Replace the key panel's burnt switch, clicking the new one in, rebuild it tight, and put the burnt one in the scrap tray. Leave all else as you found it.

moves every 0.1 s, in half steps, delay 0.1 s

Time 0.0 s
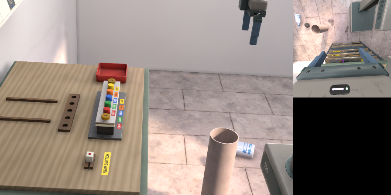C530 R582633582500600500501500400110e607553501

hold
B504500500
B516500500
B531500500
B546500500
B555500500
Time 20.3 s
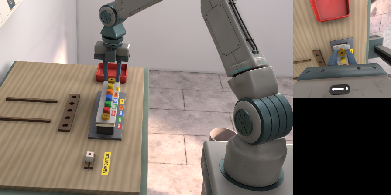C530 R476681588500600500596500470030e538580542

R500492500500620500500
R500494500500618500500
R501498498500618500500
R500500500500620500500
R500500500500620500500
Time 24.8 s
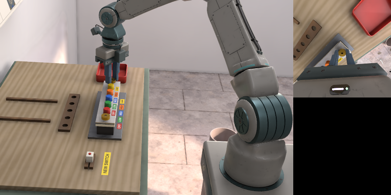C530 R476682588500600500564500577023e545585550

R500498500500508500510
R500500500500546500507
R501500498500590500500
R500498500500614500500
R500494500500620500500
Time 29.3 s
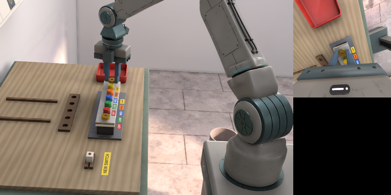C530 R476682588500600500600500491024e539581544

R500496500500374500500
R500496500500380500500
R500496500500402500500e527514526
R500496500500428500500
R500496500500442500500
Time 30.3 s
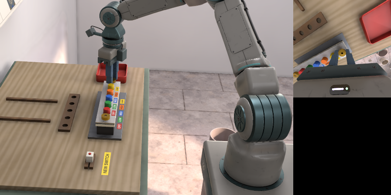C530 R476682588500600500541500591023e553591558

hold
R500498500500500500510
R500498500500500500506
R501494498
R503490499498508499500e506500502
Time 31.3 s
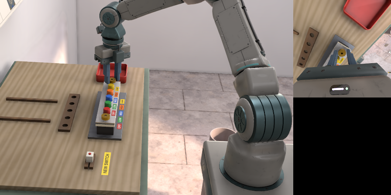C530 R476682588500600500590500543029e549588554

R501500498500614500500
R500500500500614500500
R500498500500600500471
R500498500500528500500e499498497
R500498500500448500500
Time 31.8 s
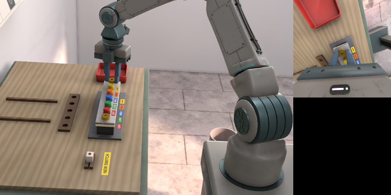C530 R476682588500600500594500466023e544584549

R500496500500404500500
R500496500500394500500
R500494500500394500500
R500494500500394500500
R500494500500396500500
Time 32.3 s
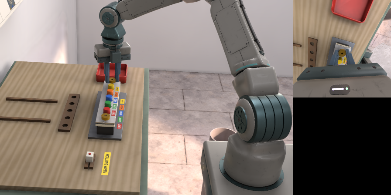C530 R476682588500600500585500552023e549588555

R501500498500402500500e523522525
R501502498500436500500
hold
hold
R500500500
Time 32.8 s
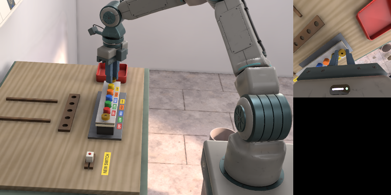C530 R476682588500600500552500585023e552591558

hold
R500494500
R500490500
R500484500
R501482503500504500500
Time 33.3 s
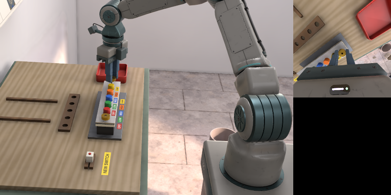C530 R476680588500600500553500585023e553590558

R500482513500524500500
R501484528500550500500
R498490548500584500500
R500498561500608500500
R500512559500620500500
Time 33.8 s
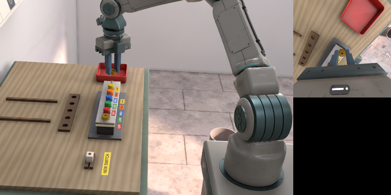C530 R476677597500600500589500545023e549590556

R500528549500622500500
R499556527500624500500e469524504
R499580510502620501500e471524505
R502582501502598501500
R500564500500570500500
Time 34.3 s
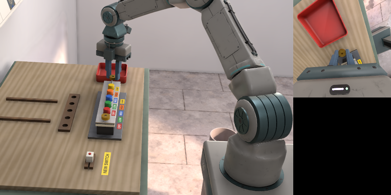C530 R476692604500600500585500447023e541596557

R500538500500538500500
R500520500500514500500
hold
R501502498500500500500
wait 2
R500500500500500500510
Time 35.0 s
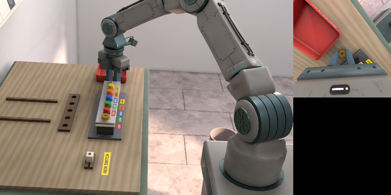C530 R476697604500600500575500434023e539598558

R500500500500500500509
hold
hold
R500482500
R500452500
R500418494500508500500
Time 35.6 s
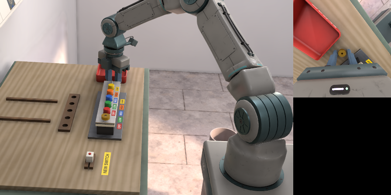C530 R476693604500600500575500434032e540596557

R500398483500522500497
R500412464500550500500
R501452437500586500500
R499486419498612499500
R499498413498620499500
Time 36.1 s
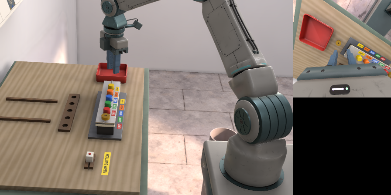C530 R476677594500600500538501408029e540581544

R499500413500622500500e486454436
R501500411500622500500
R501500411498624499500
R501498413498624499500
R499498413500622500500
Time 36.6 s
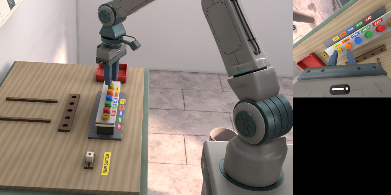C530 R476677572500600500436500423029e535570526

R499498413500622500500
R499500411500622500500
R501500413500622500500
R501500413499622502500
R501500413499622502500e501482443
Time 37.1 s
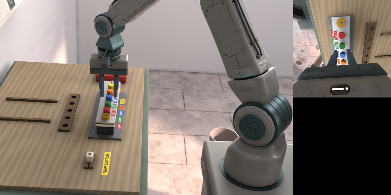C530 R476677550500600501402500519029e533563508

R499500419498614499500
R499502430498600499500
R498504451500572500500
R500506475500536500500
R502506494500512500500
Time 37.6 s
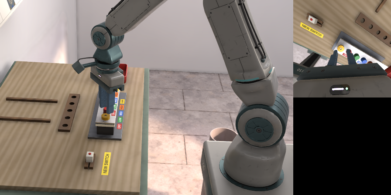C530 R475677532500600500449500586029e533561498

hold
R500502500
hold
hold
hold
R498508499
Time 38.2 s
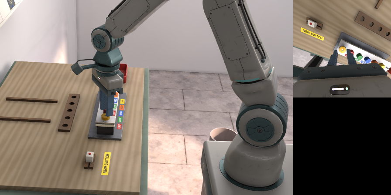C530 R476678532500600500450500587029e532561498

R496518501
R496524501
R498522499
R500516500
R500508500500500500471
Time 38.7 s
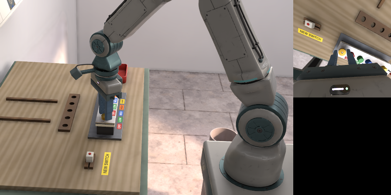C530 R475683532500600500450500587029e529563499

R502504501
hold
hold
R502500501500492500500
R503500499500450500500
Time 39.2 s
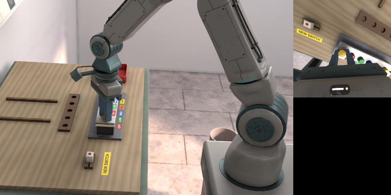C530 R475683532500600500449500586024e529563500

R503500499500406500500
R502500501500382500500
R500500500500376500500
R500500500500376500500e514502532
R500500500500376500500
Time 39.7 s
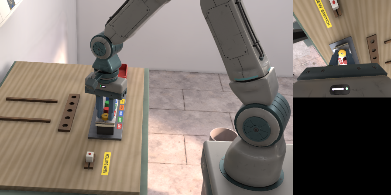C530 R475683532500600500400500508023e532563506

R500500500500376500500
R500500500500376500500
R500500500500378500500
R500500500500378500500e514504532
R500500500500376500500
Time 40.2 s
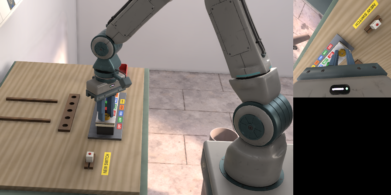C530 R475683532500600500447500415023e536564513

R500500500500376500500
R498500499500376500500
R498500499500378500500e515510535
R498500499500378500500
R498500499500376500500
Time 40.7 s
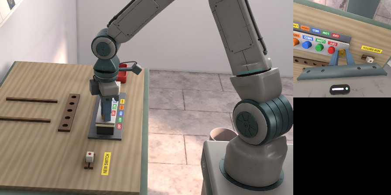C530 R475683532501600500551500414023e540566522

R499500497500376500500
R499500497499376502500e519514543
R499500497499378502500
R501500498500378500500
R501500498500376500500
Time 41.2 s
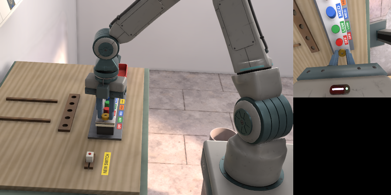C530 R475683532500600500600500505023e544569531

R501498498498376499500
R501498498498376499500e519532553
R501498498500386500500
R501498498499426502500
R501498498500470500500
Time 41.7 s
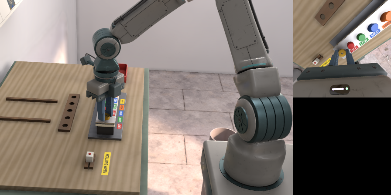C530 R475683532500600500552500585023e548576542

hold
R501498498498500499500
hold
hold
R501500498500550500510
R503500499500598500507
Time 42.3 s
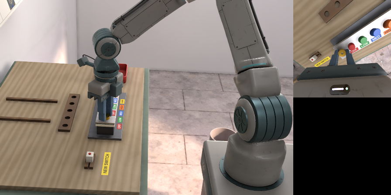C530 R475683532500600500559500580031e548575541

R502496501500622500500
R500492500498624499500
R499490502500624500500e490476456
R500490500500624500500
R500490500500624500500
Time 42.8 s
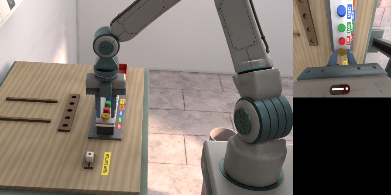C530 R475681532500600500599500485030e544568529

R500490500500624500500
R500494500500624500500
R500498500500624500500
R500500500500624500500
R500500500500624500500e486492472
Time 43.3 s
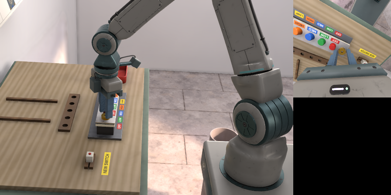C530 R475680532500600500531500405030e540564518

R501500498500624500500
R500500500500624500500
R500500500500622500500
R500502500500622500500
R500504500500624500500
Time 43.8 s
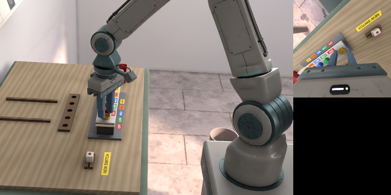C530 R475680532500600500430500429030e537562511

R500508500500624500500e486502480
R500508500500624500500e487502483
R500510500500624500500
R500508500500624500500
R501508498500624500500
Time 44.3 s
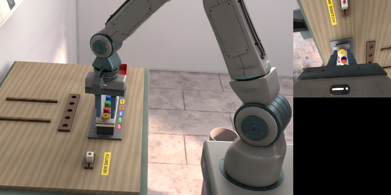C530 R475682532500600500405500530030e532563505

R500506500500624500500
R500502500500608500470
R500500500500526500500
R500500500500436500500
R500500500500386500500e517498529
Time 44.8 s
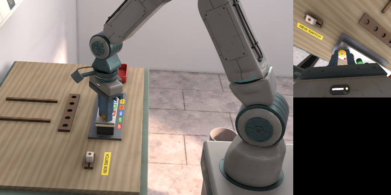C530 R475683532500600500428501569025e530563502

R500500500500376500500
R500500500500376500500
R500500500500376500500
R500500500500376500500
R500500500500376500500
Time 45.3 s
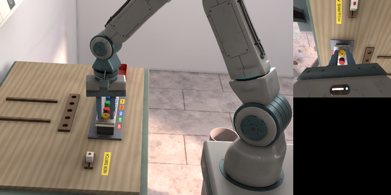C530 R475683532500600500406500467025e534563509

R500500500500376500500
R500500500500376500500e517504536
R500498500500376500500
R500498500500376500500
R500498500500374500500
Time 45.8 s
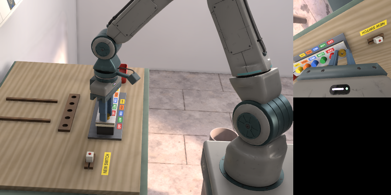C530 R475683532500600500497500400025e538564517

R500498500500374500500
R500498500500376500500
R500498500500378500500e517514542
R500498500500376500500
R500498500500376500500
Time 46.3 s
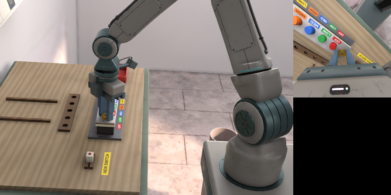C530 R475683532500600500582500443025e542567527

R500498500500376500500
R500498500500376500500
R501496498500376500500
R501496498500376500500e521528550
R501496498500376500500
